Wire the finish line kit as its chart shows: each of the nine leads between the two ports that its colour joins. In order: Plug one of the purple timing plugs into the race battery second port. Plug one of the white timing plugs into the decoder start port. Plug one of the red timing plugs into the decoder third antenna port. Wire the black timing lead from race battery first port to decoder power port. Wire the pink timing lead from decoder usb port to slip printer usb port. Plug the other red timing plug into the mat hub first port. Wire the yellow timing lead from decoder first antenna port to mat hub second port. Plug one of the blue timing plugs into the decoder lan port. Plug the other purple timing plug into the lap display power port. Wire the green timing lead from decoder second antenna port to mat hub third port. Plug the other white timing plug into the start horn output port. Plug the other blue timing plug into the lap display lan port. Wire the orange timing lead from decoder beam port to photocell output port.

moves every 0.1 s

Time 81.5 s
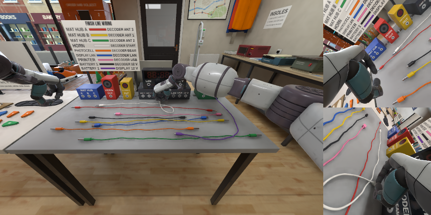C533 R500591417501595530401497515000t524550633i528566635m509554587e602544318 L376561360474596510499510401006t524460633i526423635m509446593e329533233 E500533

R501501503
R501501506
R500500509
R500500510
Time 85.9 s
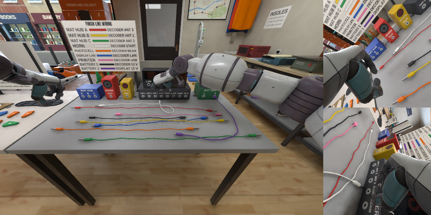C533 R500574421502585552401493515006t524539633i527577635m508554593e607536315 L376561360474596510499510401006t524460633i526423635m509446593e329533233 E500533

R499513494491499500500
R498521493487499501500
R498525494486499501500
R499529495488499500500e490511505
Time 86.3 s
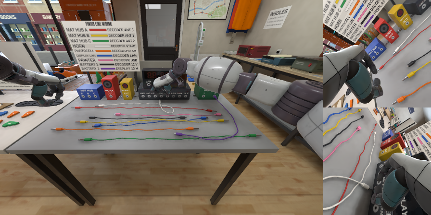C533 R500582418500593538401495514006t524539633i527577635m508554593e604541317 L376561360474596510499510401006t524460633i526423635m509446593e329533233 E500533

R499529497492500499500e491511504
R500524498e496509502
R499517499499500500500e499507500
R501511499
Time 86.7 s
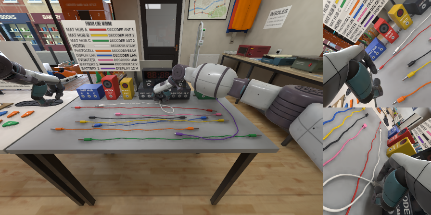C533 R500592417501595531401497514006t524539633i527577635m508554593e602544318 L376561360474596510499510401006t524460633i526423635m509446593e329533233 E500533

hold
R500500500
hold
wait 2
R500500501t500504500i500497500
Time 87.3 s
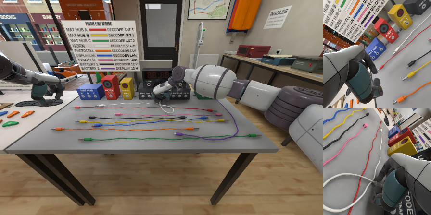C533 R499593416501595531401496514006t524539633i527577635m508554593e602545318 L376561360474596510499510401006t524460633i526423635m509446593e329533233 E500533

R499499501t500506500i500495500
R499500501
R500499501i500495500
R501498501t500502500i500495500
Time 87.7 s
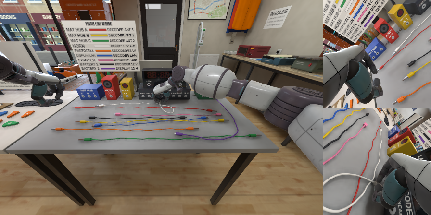C533 R499593417501595531401496514000t524545633i527572635m508554593e602545318 L376561360474596510499510401006t524460633i526423635m509446593e329533233 E500533

R502496501t500502500i500495500
R503496501t500503500i500495500
R503496502t500504500i500496500
R501497505t500504500
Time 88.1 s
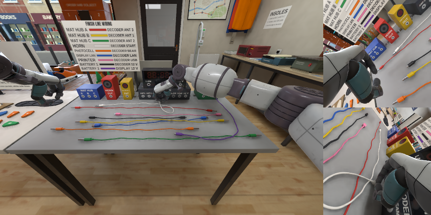C533 R500591418501595531401496514000t524548633i527567636m508554593e602544318 L376561360474596510499510401006t524460633i526423635m509446593e329533233 E500533

R500499509t500501500i500499500
R500500510t501503498i501495497m501500499
R500501510t501501499i501496498m501499496
R500500509
